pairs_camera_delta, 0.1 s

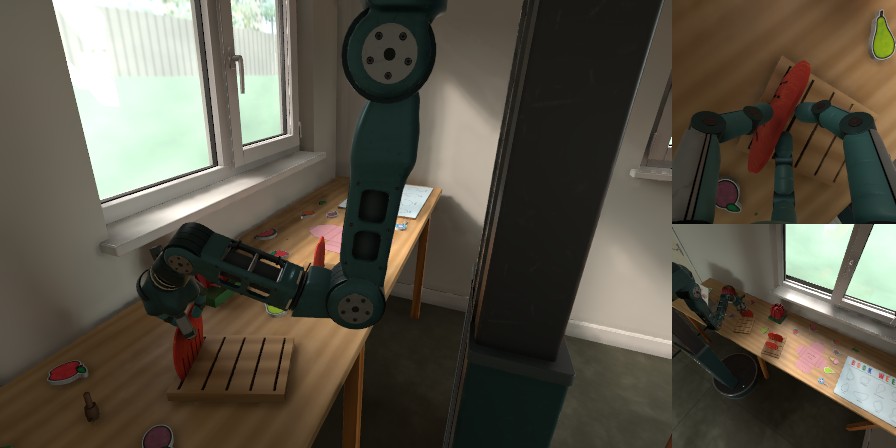R -297 193 749, -1 68 74, 100 1 0, 26, tips 0 -21 152, 19 11 153, -19 11 152. Base. Camera 1353, 1 -92 -38

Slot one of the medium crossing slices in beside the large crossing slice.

position x=+0 y=+1 z=+1 rotation rx=+0.0 ry=-0.1 rz=+0.1 grip=-1 thumb thumb_x=+0 thumb_y=+2 thumb_z=+0 index index_x=-2 index_y=+0 index_z=+0 middle middle_x=+0 middle_y=+0 middle_z=+0 | base forward=+0 left=+0 turn_left=+0.0
